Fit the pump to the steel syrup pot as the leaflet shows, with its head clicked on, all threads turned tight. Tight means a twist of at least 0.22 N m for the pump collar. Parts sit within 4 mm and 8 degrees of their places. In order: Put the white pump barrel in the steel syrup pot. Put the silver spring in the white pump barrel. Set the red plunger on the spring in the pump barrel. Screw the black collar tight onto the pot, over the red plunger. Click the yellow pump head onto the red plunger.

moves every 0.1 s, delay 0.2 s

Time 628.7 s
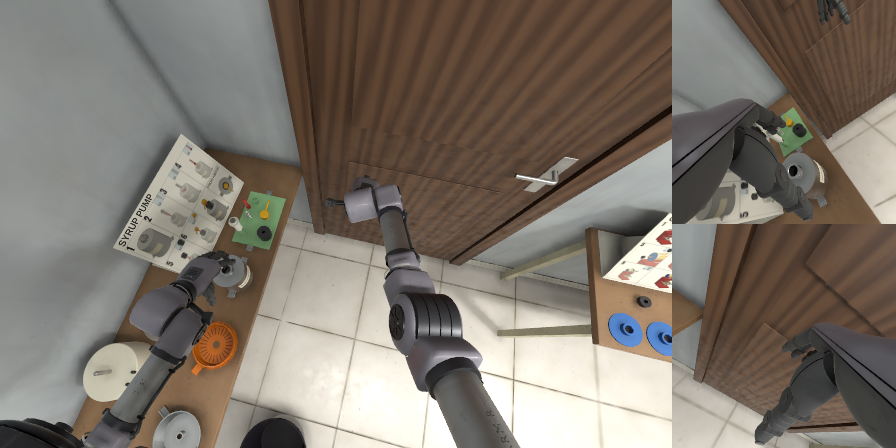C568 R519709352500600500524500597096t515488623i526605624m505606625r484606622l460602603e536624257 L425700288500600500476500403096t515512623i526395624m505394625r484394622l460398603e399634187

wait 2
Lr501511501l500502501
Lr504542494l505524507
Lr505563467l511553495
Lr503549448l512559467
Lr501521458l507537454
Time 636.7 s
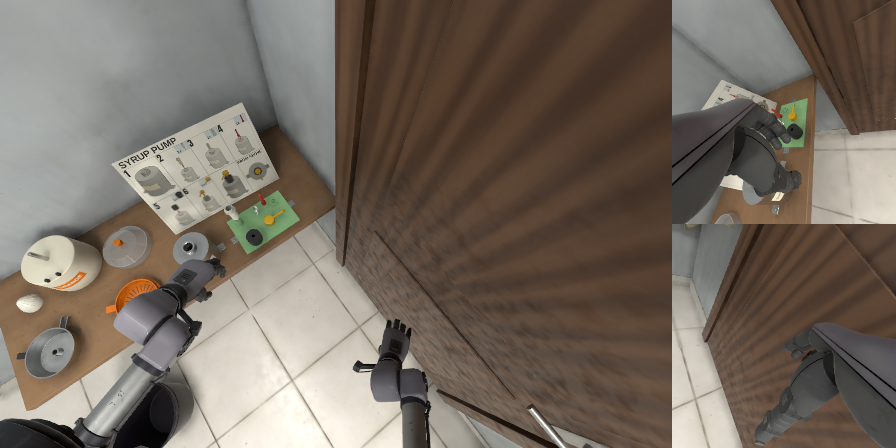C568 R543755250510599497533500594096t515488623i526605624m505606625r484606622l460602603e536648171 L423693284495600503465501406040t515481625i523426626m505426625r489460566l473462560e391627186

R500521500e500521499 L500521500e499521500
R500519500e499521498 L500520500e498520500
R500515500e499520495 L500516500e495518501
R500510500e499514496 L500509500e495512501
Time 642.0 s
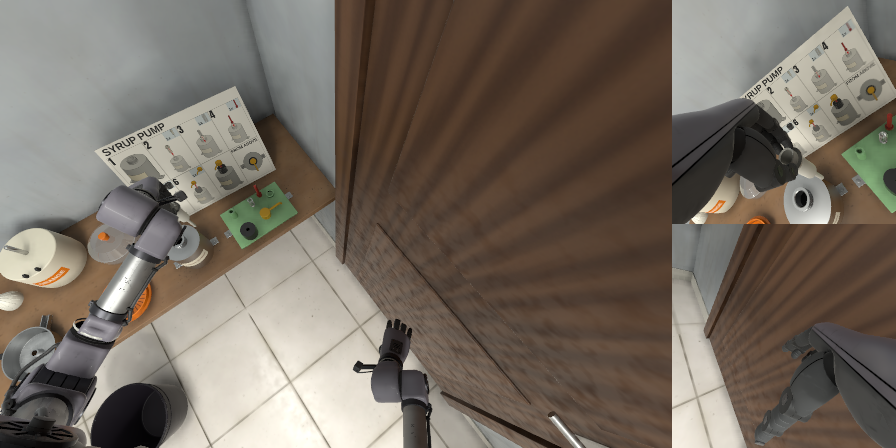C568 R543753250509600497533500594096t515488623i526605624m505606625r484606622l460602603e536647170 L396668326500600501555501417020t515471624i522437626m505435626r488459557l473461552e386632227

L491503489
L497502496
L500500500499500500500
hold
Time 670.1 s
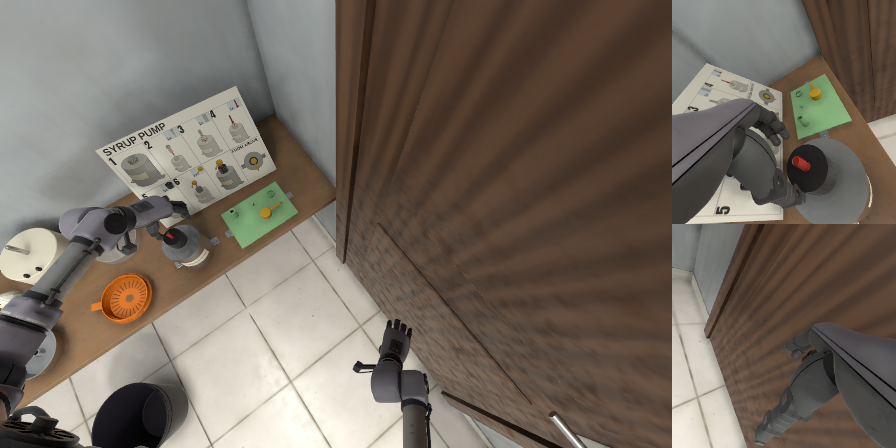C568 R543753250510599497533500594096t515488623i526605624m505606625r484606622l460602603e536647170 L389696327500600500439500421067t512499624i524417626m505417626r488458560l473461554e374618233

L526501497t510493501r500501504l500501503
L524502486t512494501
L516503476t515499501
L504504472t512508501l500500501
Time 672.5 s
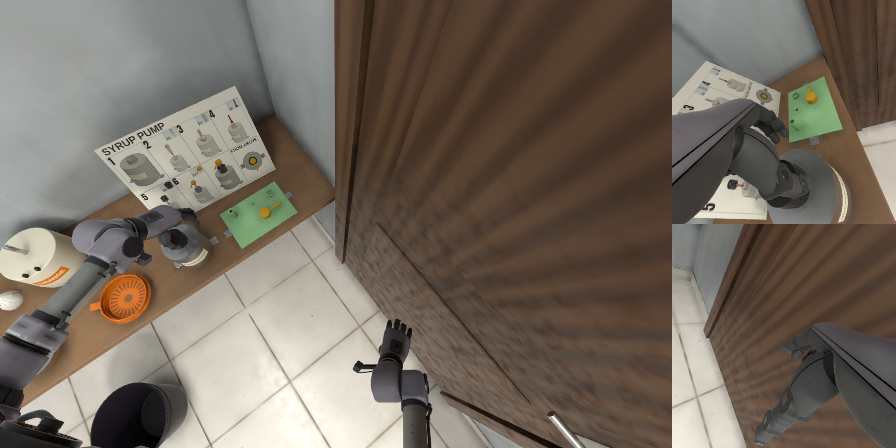C568 R543753250510599497533500594096t515488623i526605624m505606625r484606622l460602603e536647170 L394698320501600500449500414065t524494624i524414626m505413626r489460566l473462560e373620226

L486500522501480500500t493499500
L494500524501480500500t493494500
L504500522500481500500t495491500
L513500518500480500500t500490500
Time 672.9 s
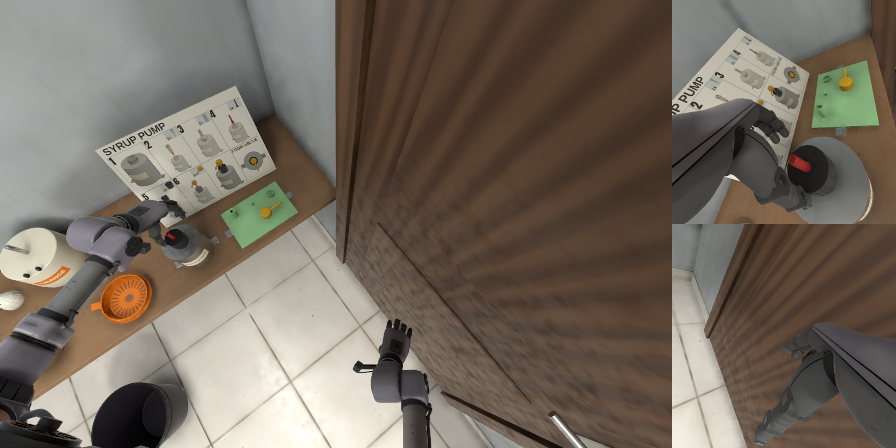C568 R543753250510599497533500594096t515488623i526605624m505606625r484606622l460602603e536647170 L385698326500600499474500403075t515504624i524414626m505413626r489460566l473462560e375622227

L516501510501479500500t506491501
L515501504501479500500t511493501
L510502504500479500500
L500503506500479500500t511506501
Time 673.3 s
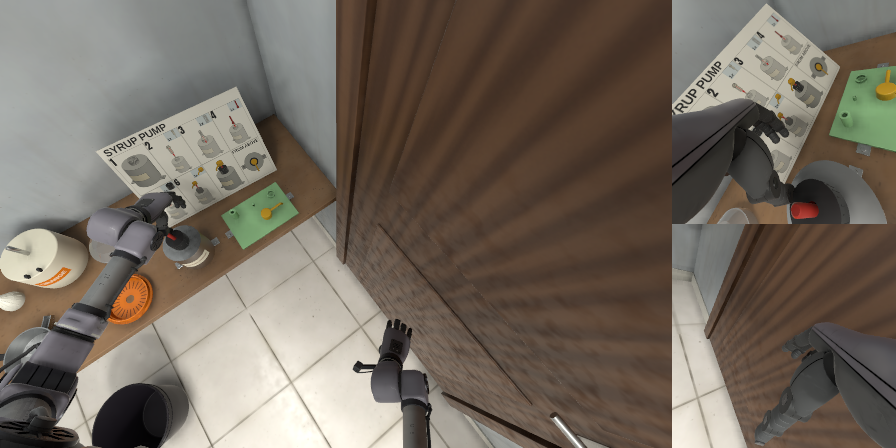C568 R543753251509600497533500594096t515488623i526605624m505606625r484606622l460602603e536647170 L387698333500600500501500400058t505487623i524414626m505413626r489460566l473462560e385631229

L483501506500480500500t507507501
L471500502500480500500t502505501
L466500490500481501500t498502500
L469500479500481501500t496500500
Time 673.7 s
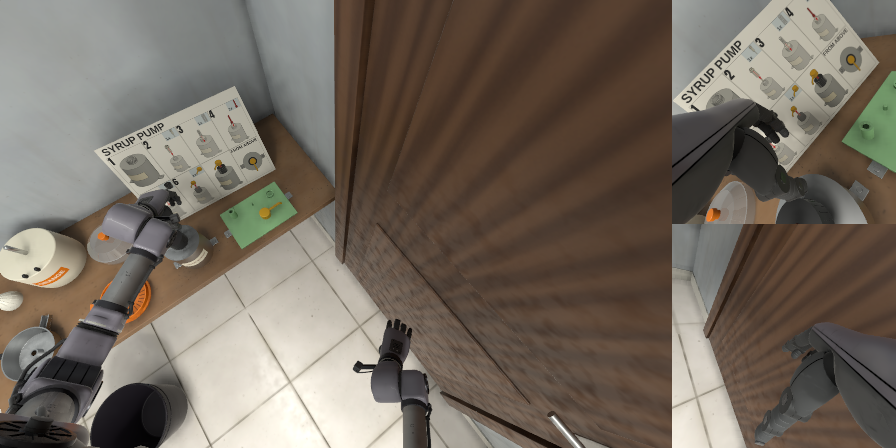C568 R543753250510599497533500594096t515488623i526605624m505606625r484606622l460602603e536647170 L384698335501600500529500404063t519492624i524414626m505413626r489460566l473462560e391636231

L477500468500480500500
L489500464500481500500
L502500464500481500500
L511501468500482500500
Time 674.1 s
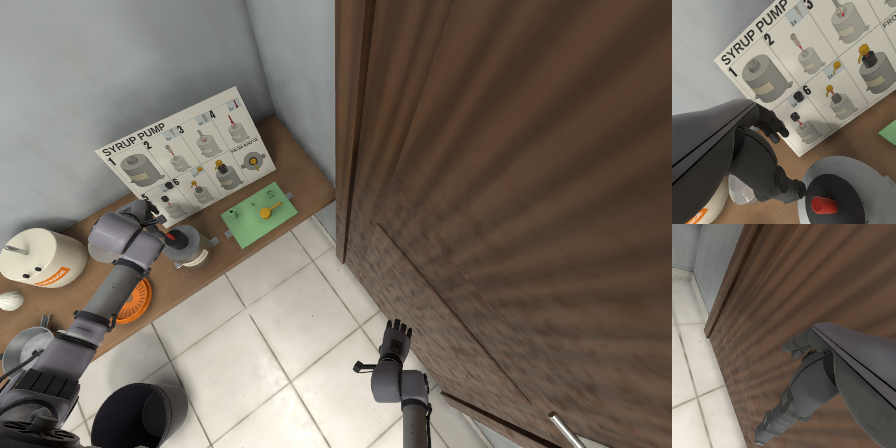C568 R543753250509600497533500594096t515488623i526605624m505606625r484606622l460602603e536647170 L373698326500600500555500416064t515493625i524414626m505413626r489460566l473462560e385632226

L510501481500488500500
hold
L500499500
hold
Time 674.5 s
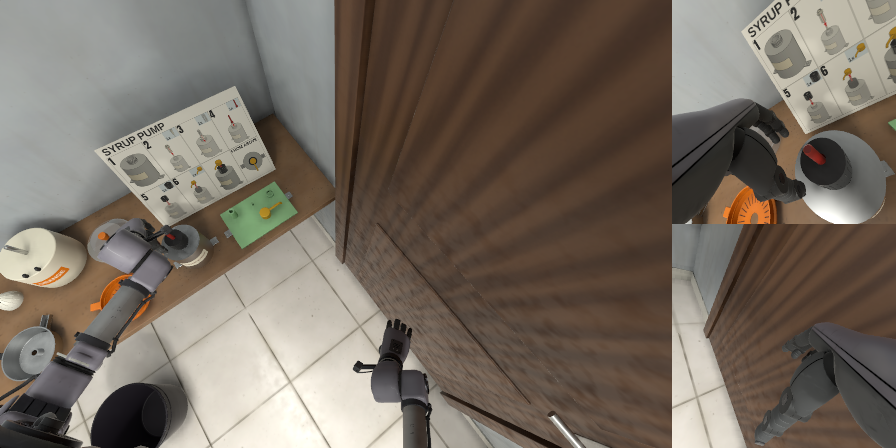C568 R543753250510599497533500594096t515488623i526605624m505606625r484606622l460602603e536647170 L376699315500600500571500429064t515493625i524414626m505413626r489460566l473462560e385631217

L503500500500500500500t500499500i500501500m500502500
L512501498t500496500i500504500m500505500
L522502497m500505500
L524503500t500496500i500504500m500505500
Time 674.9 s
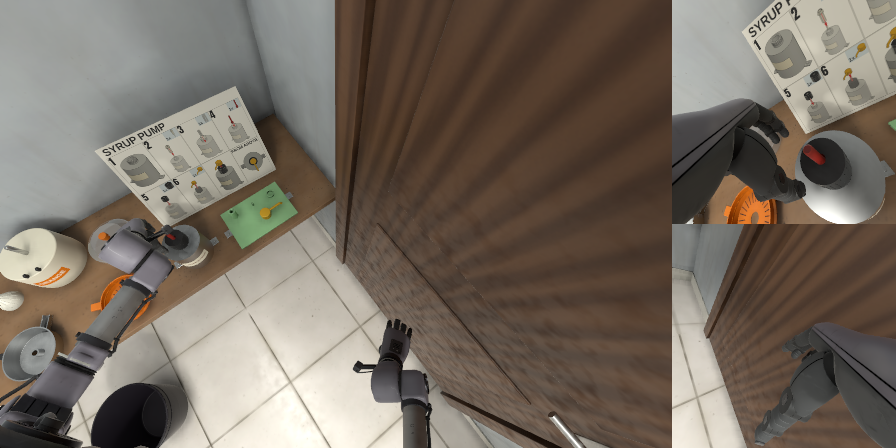C568 R543753250510599497533500594096t515488623i526605624m505606625r484606622l460602603e536647170 L377698315500600500571500430063t515492625i524415626m505414626r489460566l473462560e385632217

L521503505t500496500i500505500m500506500
L515502508t500496500i500505500m500506500
L510502507t500496500i500505500m500506500
L505502503t500496500i499506500m500506500
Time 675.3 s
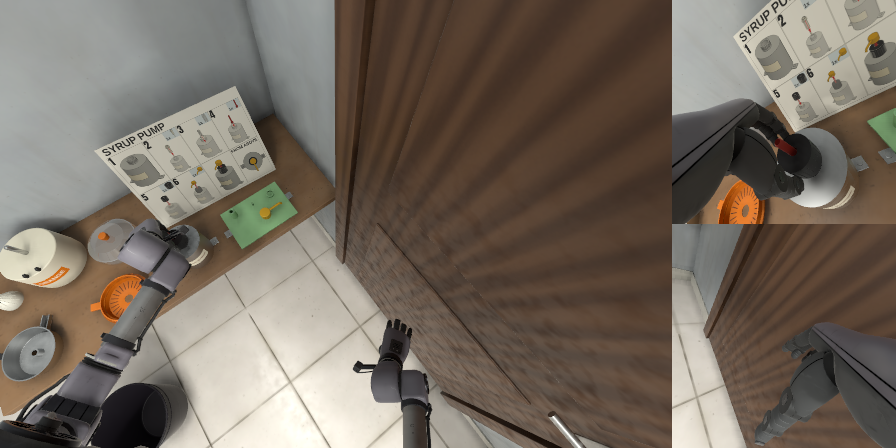C568 R543753250510599497533500594096t515488623i526605624m505606625r484606622l460602603e536647170 L386699316500600500571500430051t515487625i523421626m505422626r489460566l473462560e393637217

L501501501500501500500t500496500i499506500m500506500
L500500500500504500500i500503499m500503499
L500500500500510500500t501484497i499507498m500507497r500500498l500500498
L500501500500520500500t502473494i499512497m500511495r500500497
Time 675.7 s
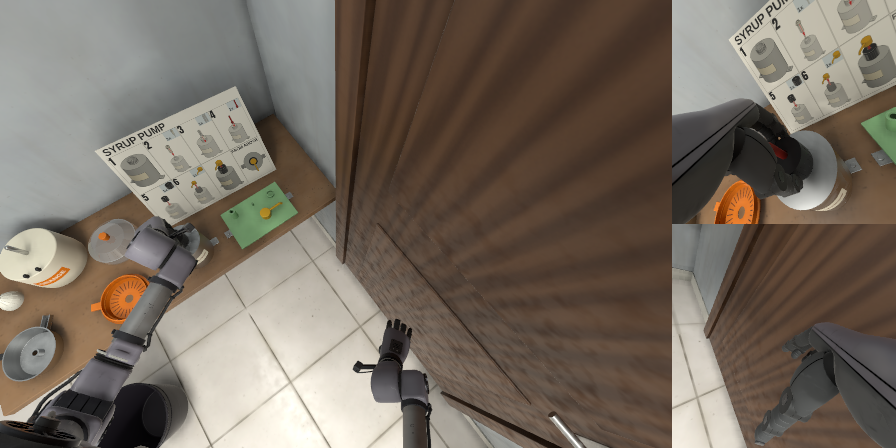C568 R543753250510599497533500594096t515488623i526605624m505606625r484606622l460602603e536647170 L388700317500600500570500429045t515486625i523425626m505427626r489460566l473462560e397640218

L500500500500529500500t502471493i499514497m500513495r500500497l500500497
L500500500500539499500t503470493i499516497m500515496r500500497
L501500501500546499500r500500497l500500498
L501500500500547500500r500500497l500500498
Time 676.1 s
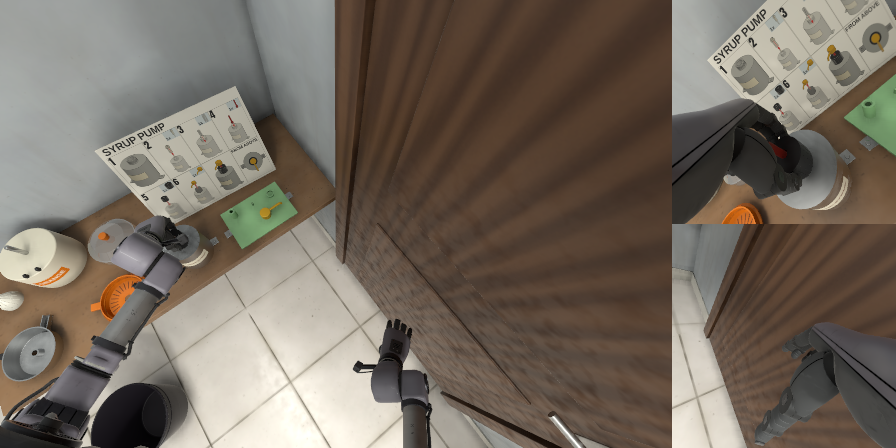C568 R543753250510600497533500594096t515488623i526605624m505606625r484606622l460602603e536647170 L388700317500600500544500410042t515483624i523425625m505427625r489460563l473462557e390635215

L501500500500545500500m500515495r500500497l500500498
L501501499499542499500
L500501499499541499500r500499498l500499498
L500501499499539500500
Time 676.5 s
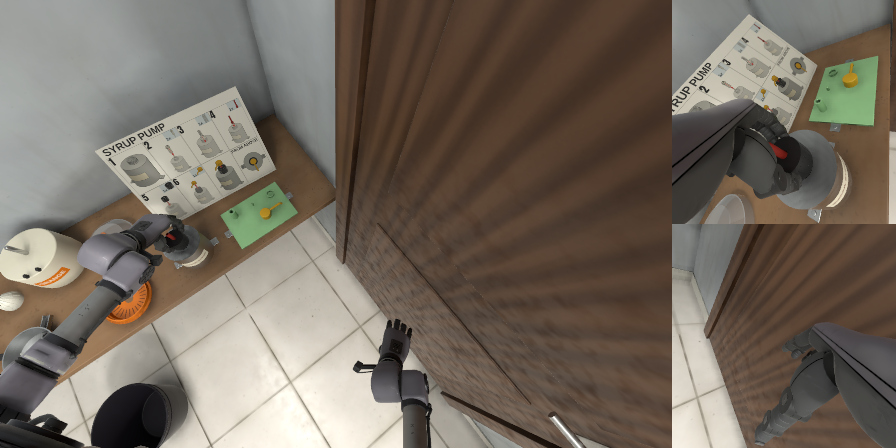C568 R543753250510600497533500594096t515488623i526605624m505606625r484606622l460602603e536647170 L388700317499600500479500402042t514483624i523426625m505428625r489460559l473462555e376623217

L500501498499540500500
L500500498499540500500r500499499l500499498
L501500498500537499500
L501500498499535499500t499471492r500499499
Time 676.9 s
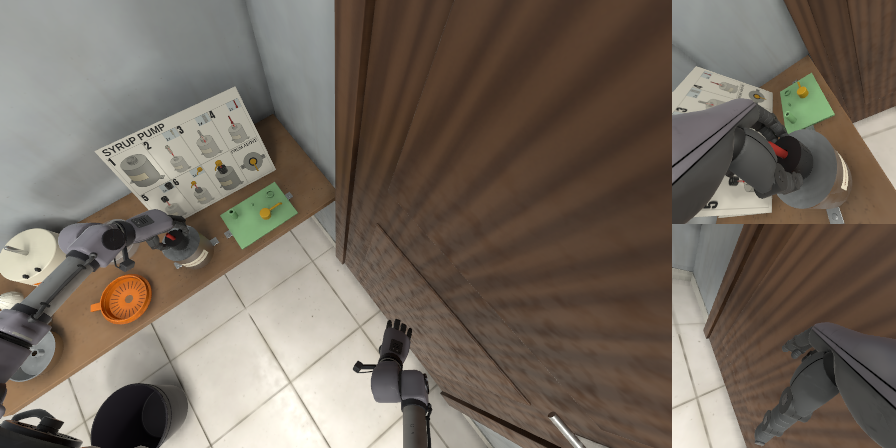C568 R543753250510599497533499594096t515488623i526605624m505606625r484606622l460602603e536647170 L388700317499600500430500428042t516483625i523425625m505428625r488459557l473461553e370615228

L501500497499531500500
L501500496499526500500t493472492i499517496m500513495r500499499l500499499
L501500496498516500500
L501500495498508500500t489471492
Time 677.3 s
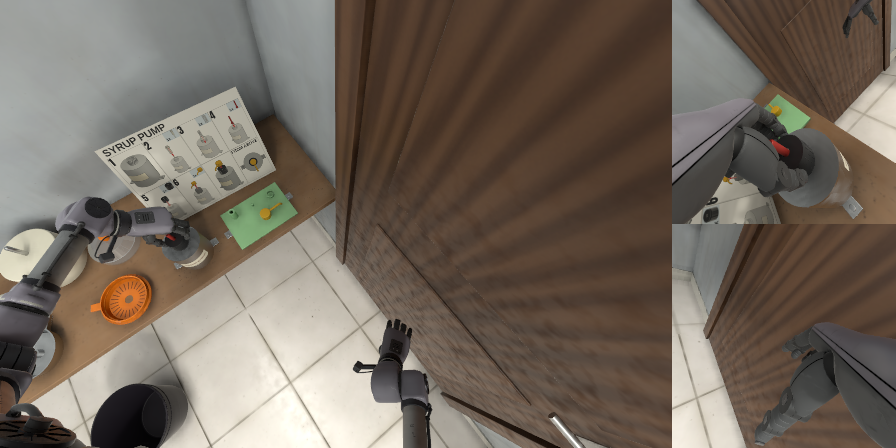C568 R543753251510599497533499594096t515488623i526605624m505606625r484606622l460602603e536647170 L388700318500600502406500466041t524483625i523425626m505429625r488458556l472460551e375619238

hold
hold
L502501494498501500500t497481496i499513498m500509498
Lt499494499i500504499m500503499
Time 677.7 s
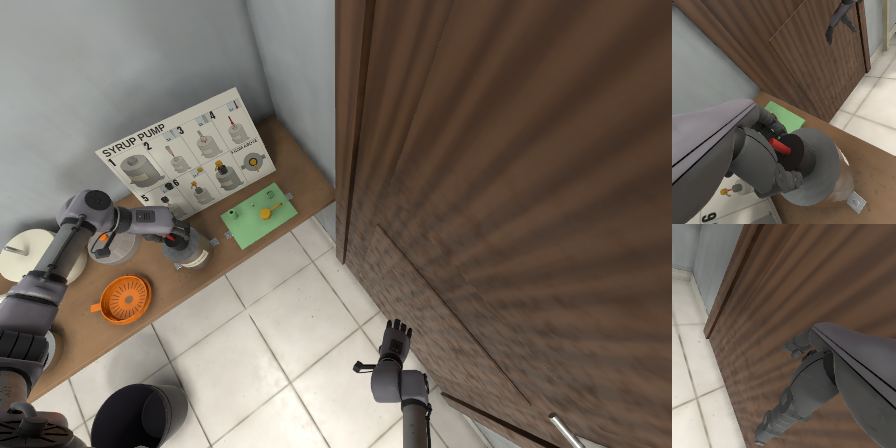C568 R543753251510600497533499594096t515488623i526605624m505606625r484606622l460602603e536647170 L388700318500600501404500474040t516482624i523424626m505429625r488457556l472460550e377621241

Lt500501500i500499500m500499500
L501501494
L501501495499501500500i500499500m500499500
L500499497t501500500i500499500
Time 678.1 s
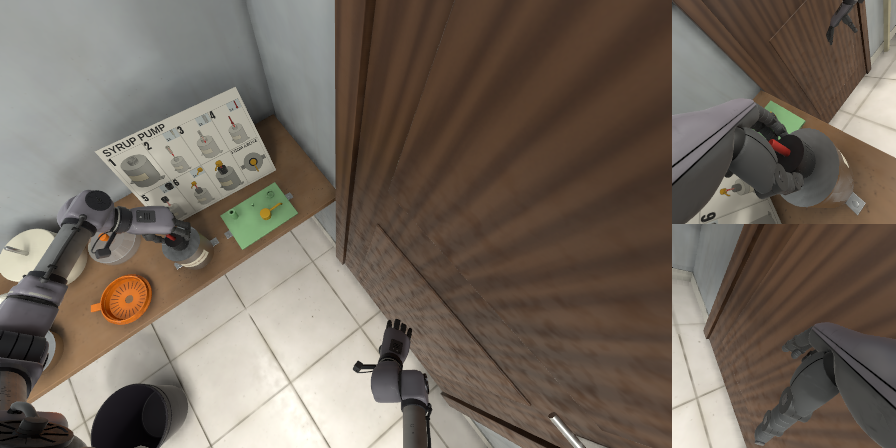C568 R543753251510600497533499594096t515488623i526605624m505606625r484606622l460602603e536647170 L388700318500600501404500473044t516484624i523423626m505427626r488457556l472460550e377621241

L500491497t501502500i500497500m500498499
L500481498499500500500t500505500i501494500m500492499r500501503l500501503
L502470502500495500500t499508500i501492500m500488499r500503506l500501504
L508466505500489500500t499505500i500495500m500491500r500503507l500501504
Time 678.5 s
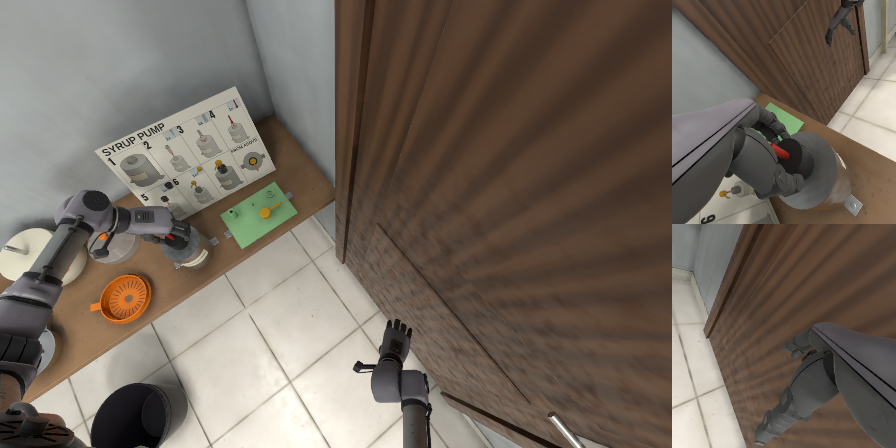C568 R543753250510599497533500594096t515488623i526605624m505606625r484606622l460602603e536647170 L388697317500600500403500474049t516486624i523421626m505424625r488457556l472460551e376619241

L517469509499485500500t499502500i500499500m500497500r500501506l500501505
L526476514499482500500r500500504
L534491520500479500500t500499500m500501500r500500503l500501504
L541504524501475499500t500499500
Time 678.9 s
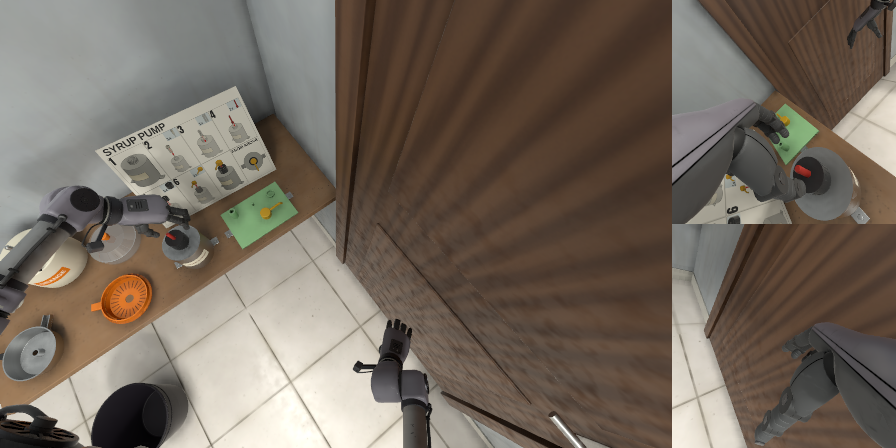C568 R543753250509600497533500594096t515488623i526605624m505606625r484606622l460602603e536647170 L393684320499600499409499458062t515492624i524415626m505415625r489460564l473461557e367608237

L543516525501473499500
L541523525501472500500
L539529524501471500500
L538533523501470500500
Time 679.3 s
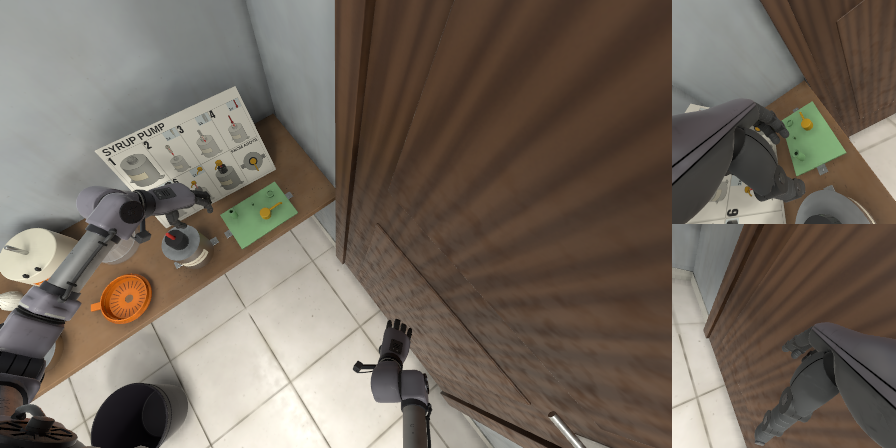C568 R543753250510599497533500594096t515488623i526605624m505606625r484606622l460602603e536647170 L409687330500600499429500429061t515491624i524415626m505415625r489460566l473462559e377622235

L536535521500471501500
L535536521500471501500
L535539521500471501500
L535540519500473501500
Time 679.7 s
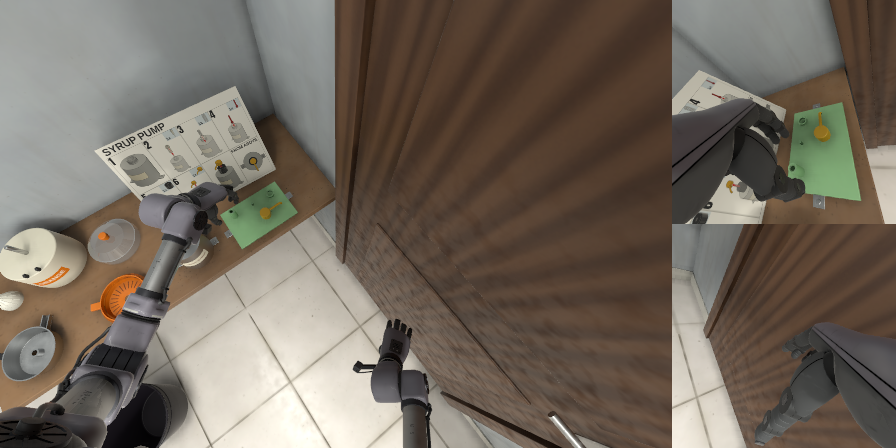C568 R543753250510599497533500594096t515488623i526605624m505606625r484606622l460602603e536647170 L424700339501600500464500407061t515491624i524415626m505415625r489460566l473462559e405643236

L532539517500476501500
L528536515500480501500
L522530511500485501500
L516522508500490501500
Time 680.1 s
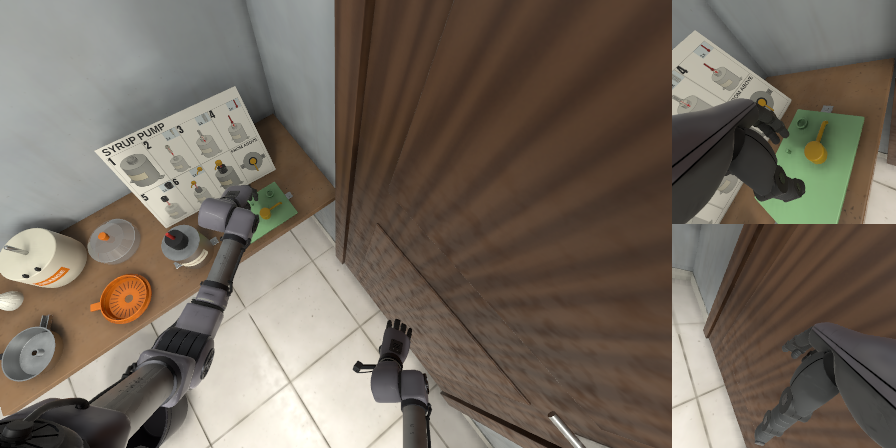C568 R543753250510599497533500594096t515488623i526605624m505606625r484606622l460602603e536647170 L437715347501600500501500400061t515491625i524415626m505415625r489460566l473462559e432649243

L509513503500494501500
hold
L500501499
hold
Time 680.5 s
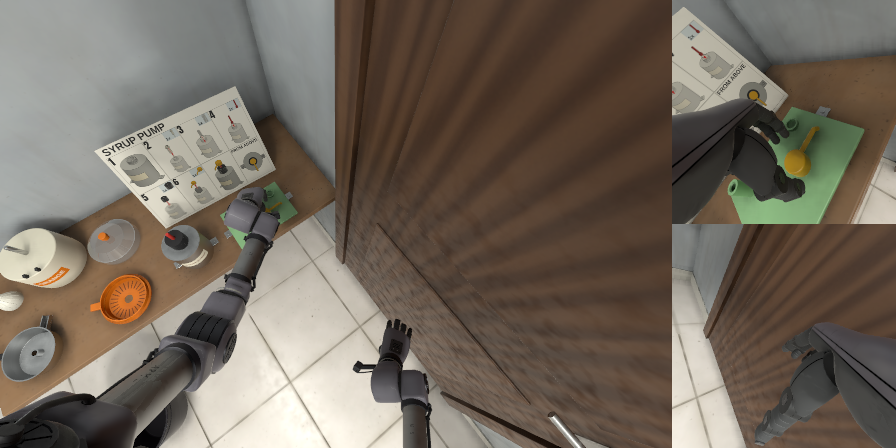C568 R543753250510599497533500594096t515488623i526605624m505606625r484606622l460602603e536647170 L443723350500600500514500401061t515491625i524415626m505415625r489460566l473462559e442647250

hold
hold
hold
L501501500
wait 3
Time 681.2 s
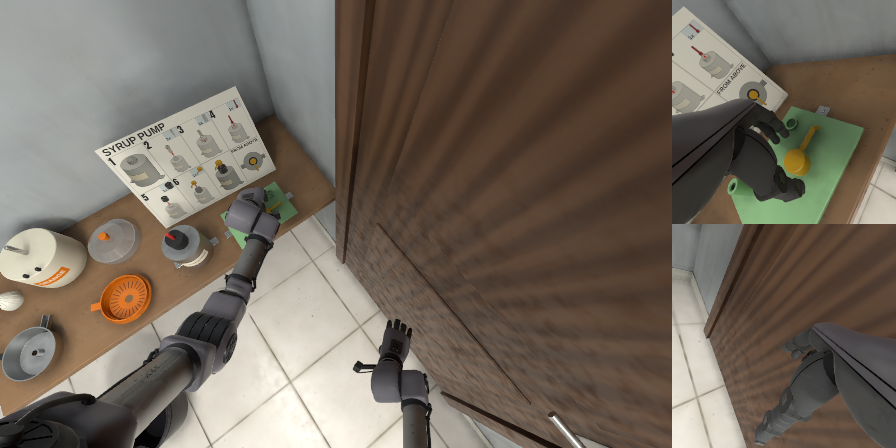C568 R543753250510599497533500594096t515488623i526605624m505606625r484606622l460602603e536647170 L443723350500600500514500401061t515491625i524415626m505415625r489460566l473462559e442647250

L499505500t500499500i500501500m500502500
L500511500t500495500i500504500m500505500
L500514500m500505500
L500512500t500496500i500504500m500505500
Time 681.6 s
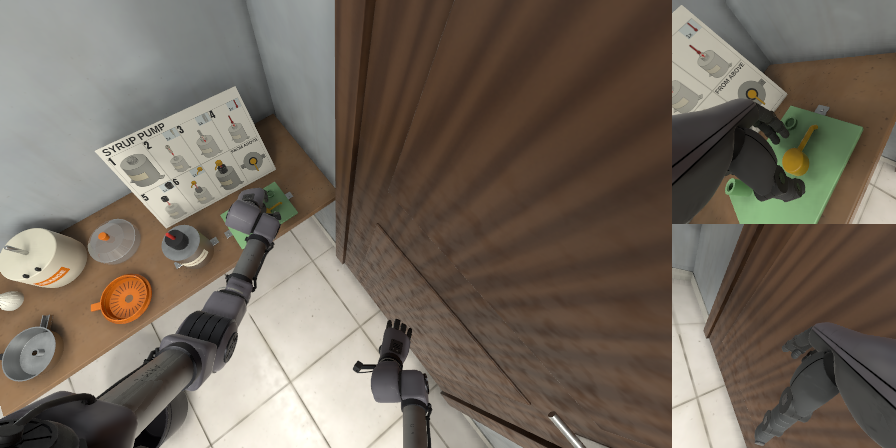C568 R543753250510599497533500594096t515488623i526605624m505606625r484606622l460602603e536647170 L443725350500600500514500401059t515490625i524416626m505416625r489460566l473462559e442647250

L500507500t500496500i500505500m500505500
Lt500496500i500505500m500505500
Lt500496500i500505500m500505500
Lt500496500i499506500m500505500
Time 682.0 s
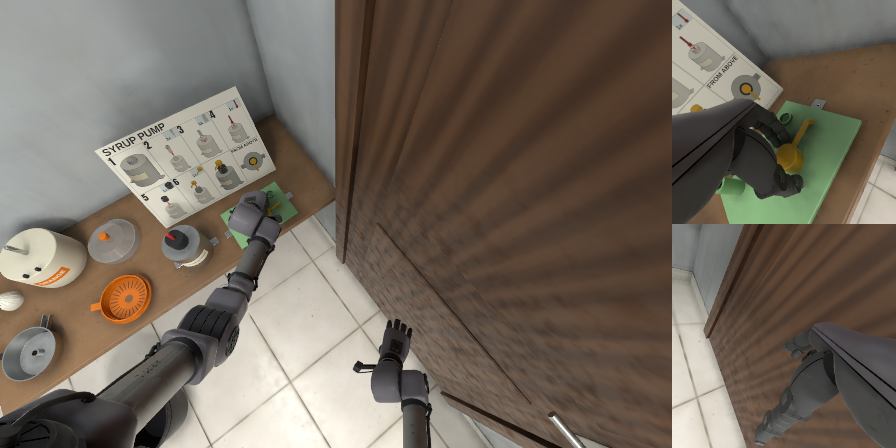C568 R543753250510599497533500594096t515488623i526605624m505606625r484606622l460602603e536647170 L443729350500600500514500401047t515485625i523422626m505423625r489460566l473462559e443646253

Lt500496500i499506500m500505500
Lt500496500i499506500m500505500
Lt500496500i499507500m500505500
Lt500495500i499507500m500505500
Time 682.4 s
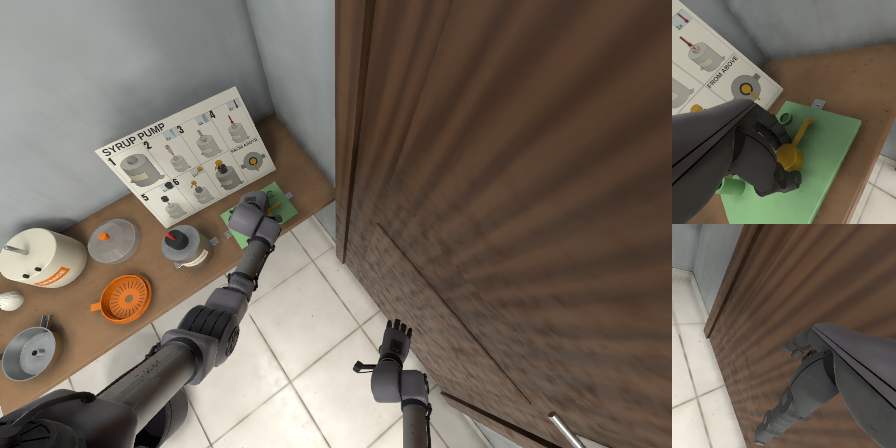C568 R543753250510599497533500594096t515488623i526605624m505606625r484606622l460602603e536647170 L443729350500600500514500401036t515480625i523429626m505429625r489460566l473462559e443646253

Lt499500500i500502500m500505500
L499499500500501500500t500493499i500505499m500502499
L495493497500503500500t502481495i499510497m500506497r500500498l500500498
L490485494500507500500t503469490i499515495m500511495r500500497
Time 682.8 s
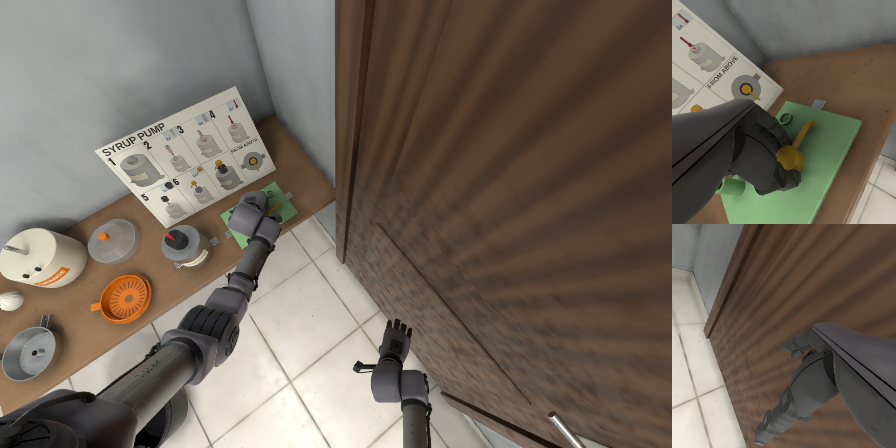C568 R543753250510599497533500594096t515488623i526605624m505606625r484606622l460602603e536647170 L443728350500600500514500401031t515480625i522433626m505434626r489460566l473462559e443646253

L481475489500515500500t503467489i499517494m500513494r500500497l500500497
L474469485500521500500i498518494m500515494r500500497
L469465482500527500500t504468489r500500497l500500498
R499500500 L469465481500530500500r500500497l500500498
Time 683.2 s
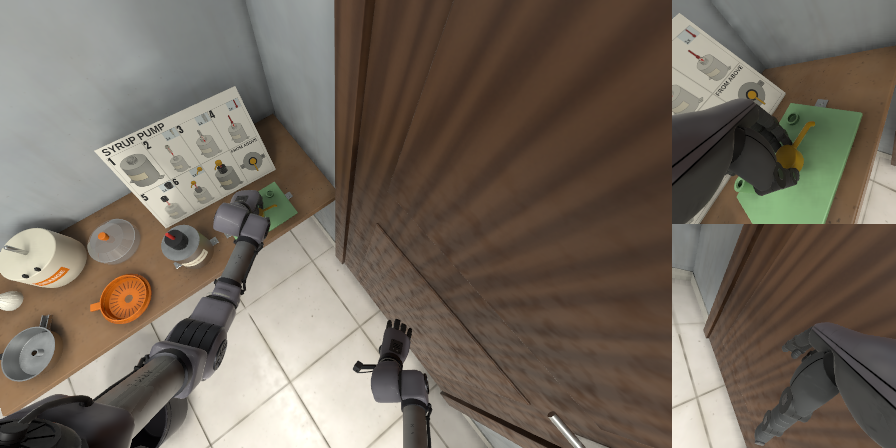C568 R543753250510599497533500594096t515488623i526605624m505606625r484606622l460602603e536647170 L437721347500600500499500400027t514476624i522434626m505434625r489460563l473462557e437648247

L469465481499531500500t505468489r500500497l500500498
L468465480499531499500
L468467481499531499500r500499497l500499498
L468468481499531499500
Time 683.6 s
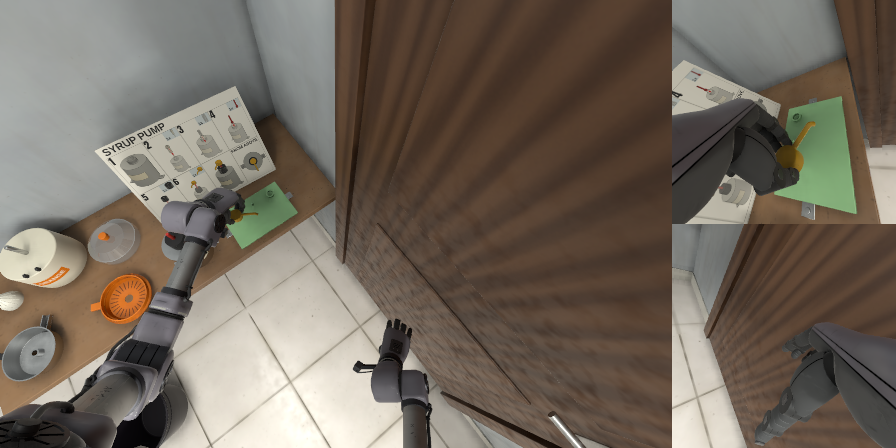C568 R543753250509600497533500594096t515488623i526605624m505606625r484606622l460602603e536647170 L424707339499600500458500409027t514477624i522434626m505434625r489460559l473462554e415646238

L468469481499531499500
L467470480499530499500r500499499l500499498
L464471479499530499500
L463471479499530499500
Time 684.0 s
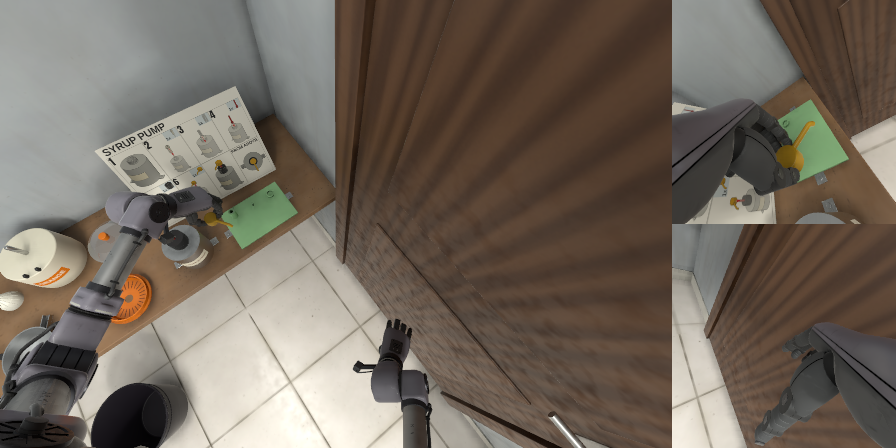C568 R543753250509600497533500594096t515488623i526605624m505606625r484606622l460602603e536647170 L411694330499600500423500437027t515477624i522434626m505434625r488459557l473461553e389633237

L461474478500529500500
L462480478500525500500
L468491481499519499500
L476500487499513499500
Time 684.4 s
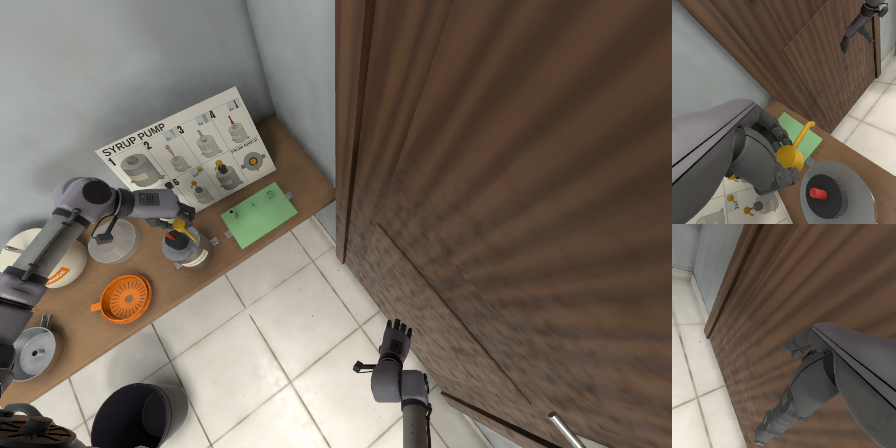C568 R543753250509600497533500594096t515488623i526605624m505606625r484606622l460602603e536647170 L397683321499600501404500474027t515477624i522434626m505434625r488458556l472460551e371614240

L487503493499507500500
hold
hold
hold
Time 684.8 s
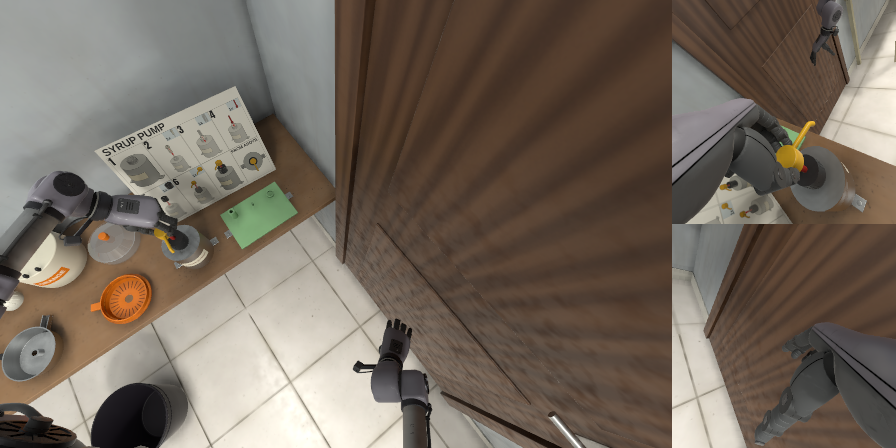C568 R543753250510599497533500594096t515488623i526605624m505606625r484606622l460602603e536647170 L388682316500600500400500490027t515477624i522434626m505434625r488458556l472460551e368607241

L500501501500498500500t506462485i498521492m500517493r500499500
L500501501500496500500t508450474i498528488m500524488
L501501501500496500500t508449472i498529487
L501501501500496500500t508447471i497531486m500526487
L500501501500496500500t508448471l500499500
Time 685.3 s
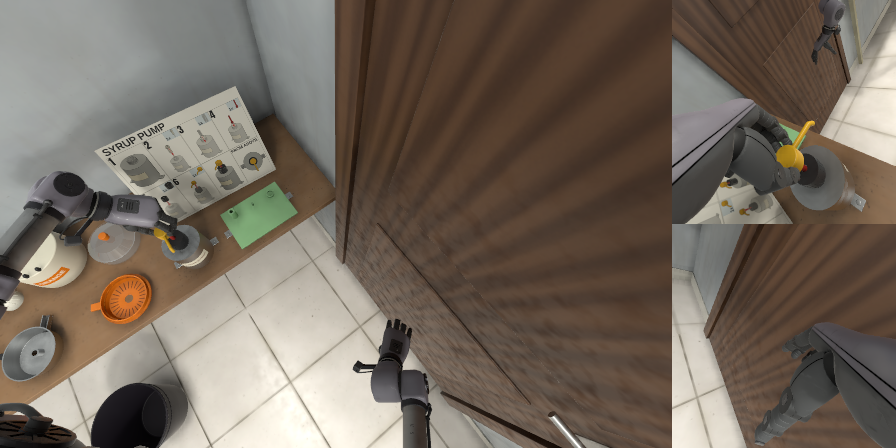C568 R543753250510599497533500594096t515488623i526605624m505606625r484606622l460602603e536647170 L388682316500600500401500487027t515476624i522434626m505435625r488457556l472460551e368607241

L500501500500496500500
L500503500500497500500
L500506500
L500508500
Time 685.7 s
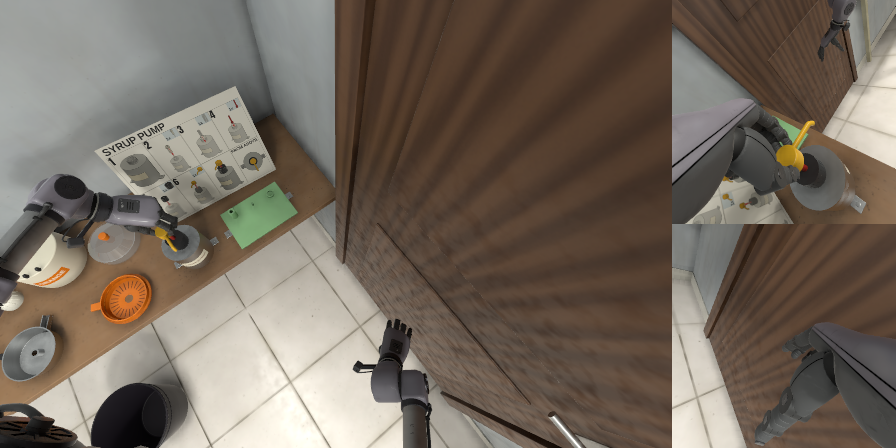C568 R543753250510599497533500594096t515488623i526605624m505606625r484606622l460602603e536647170 L389683317500600500402500482026t515476624i522434626m505435625r488457556l472460551e367606240

L501508500
L500508500
L500510498
L501512496
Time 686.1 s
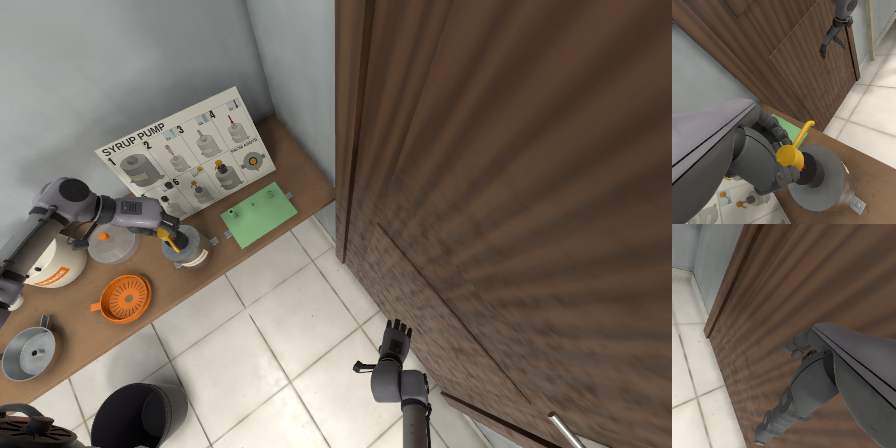C568 R543753250510599497533500594096t515488623i526605624m505606625r484606622l460602603e536647170 L389685317500600500402500481026t515476624i522434626m505435625r488457556l472459551e368609240

L502513495
L502515494
L502516493
L502516492
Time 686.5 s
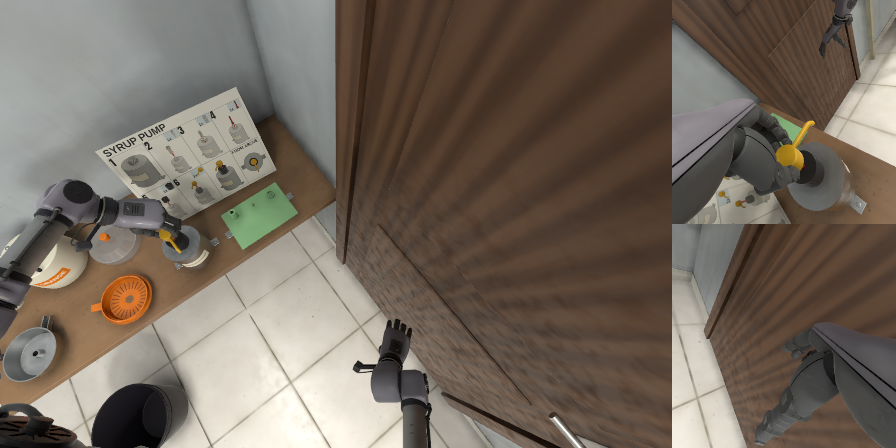C568 R543753251509600497533500594096t515488623i526605624m505606625r484606622l460602603e536647170 L389687317500600501402500481026t515476624i522434626m505435625r488457556l472459551e369610239

hold
L502511495
L501507497
L500504498
